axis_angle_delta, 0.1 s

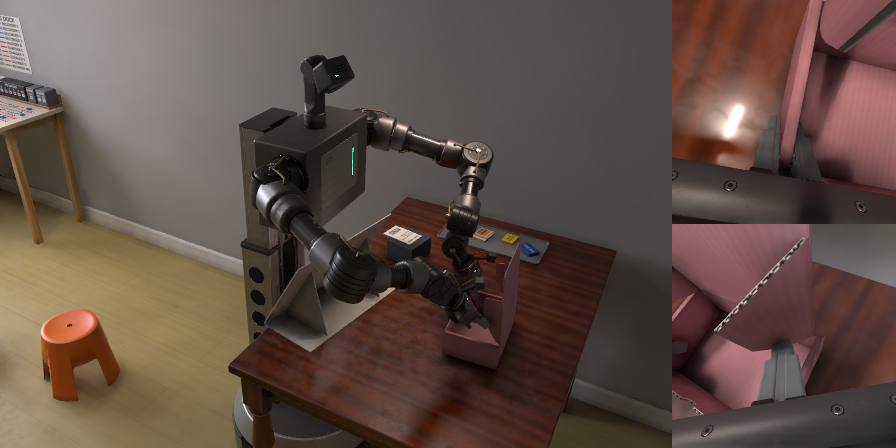R 634 -92 130, 55 47 -69, 65 -76 1, 0. L 568 116 41, 47 3 -88, 6 -100 0, 10. Base. Camera 921 -1431 1184, -42 76 -50, 87 49 1

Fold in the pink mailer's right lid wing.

right position: 0.9 1.7 -0.1; rotation: -0.02 0.14 -0.99 5.1
left position: 0.0 -0.1 0.0; rotation: 0.54 0.55 0.64 0.2; gripper: 0.9
base: 0.0 0.0 0.0
